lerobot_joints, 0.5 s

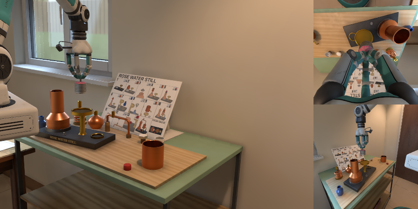R joints -36 17 102 0 61 -12, 480 300 301, 0 -1 -100, 67 74 0, 10, tips 0 -11 147, 11 -4 147, 8 11 146, -8 11 147, -12 -4 147. Torso joints 774. Base. Camera -105 -936 492, 62 75 -23, 78 -63 3
{"j1.pos": -35.6, "j2.pos": 17.3, "j3.pos": 101.8, "j4.pos": -0.3, "j5.pos": 60.9, "j6.pos": -12.2, "grip.pos": 6, "thumb_x.pos": 0.0, "thumb_y.pos": -11.5, "thumb_z.pos": 146.8, "index_x.pos": 11.3, "index_y.pos": -3.7, "index_z.pos": 146.7, "middle_x.pos": 8.0, "middle_y.pos": 10.7, "middle_z.pos": 145.9, "ring_x.pos": -8.3, "ring_y.pos": 11.0, "ring_z.pos": 146.7, "little_x.pos": -12.0, "little_y.pos": -4.0, "little_z.pos": 146.6, "t1.pos": 774.1, "forward.pos": 0.0, "left.pos": 0.0, "turn_left.pos": 0.0}

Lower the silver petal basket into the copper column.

{"j1.pos": -47.0, "j2.pos": 20.1, "j3.pos": 95.8, "j4.pos": 0.2, "j5.pos": 64.3, "j6.pos": -1.0, "grip.pos": 0, "thumb_x.pos": 0.0, "thumb_y.pos": -3.0, "thumb_z.pos": 142.3, "index_x.pos": -1.0, "index_y.pos": 0.3, "index_z.pos": 139.4, "middle_x.pos": 0.9, "middle_y.pos": 1.5, "middle_z.pos": 139.0, "ring_x.pos": -0.3, "ring_y.pos": -0.1, "ring_z.pos": 139.4, "little_x.pos": 0.4, "little_y.pos": 0.1, "little_z.pos": 139.2, "t1.pos": 774.0, "forward.pos": 0.0, "left.pos": 0.1, "turn_left.pos": 0.0}
